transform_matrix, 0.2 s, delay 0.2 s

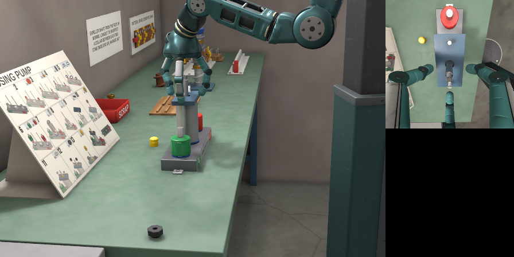R 287 374 173, 2 -1 -100, -72 -69 -1, 75, tips 0 -46 152, 40 23 152, -40 23 153. Base. Camera -1020 489 477, 95 -10 -29, -11 -99 -3
matrix: 0.694 -0.720 0.018 0.287 -0.720 -0.694 -0.006 0.374 0.017 -0.009 -1.000 0.173; gripper: 0.075; thumb: 0.000 -0.046 0.152; index: 0.040 0.023 0.152; middle: -0.040 0.023 0.153
base: 0.000 0.000 0.000

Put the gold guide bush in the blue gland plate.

matrix: 0.695 -0.719 0.018 0.287 -0.719 -0.695 -0.007 0.374 0.017 -0.008 -1.000 0.185; middle: -0.039 0.023 0.153
